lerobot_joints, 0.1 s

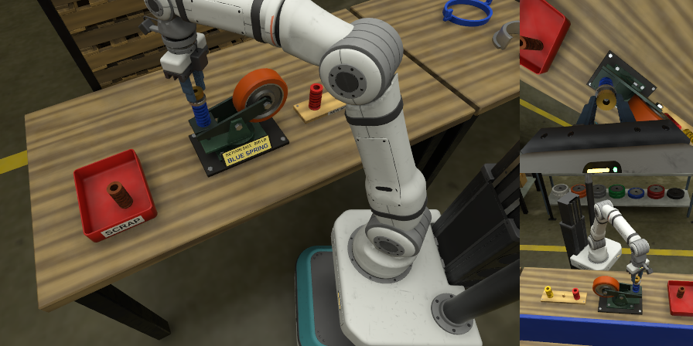R joints 31 19 75 0 87 171, 519 -274 231, -1 0 -100, -37 -93 0, 35. Torso joints 302. Base. Camera 320 321 741, 6 -57 -82, -100 -3 -6
{"j1.pos": 30.7, "j2.pos": 18.7, "j3.pos": 74.7, "j4.pos": -0.3, "j5.pos": 87.0, "j6.pos": 171.1, "grip.pos": 32, "t1.pos": 301.7, "forward.pos": 0.0, "left.pos": 0.0, "turn_left.pos": 0.0}

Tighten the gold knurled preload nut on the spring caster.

{"j1.pos": 30.6, "j2.pos": 18.7, "j3.pos": 74.5, "j4.pos": -0.3, "j5.pos": 87.1, "j6.pos": 170.8, "grip.pos": 24, "t1.pos": 301.7, "forward.pos": 0.2, "left.pos": 0.0, "turn_left.pos": 0.0}
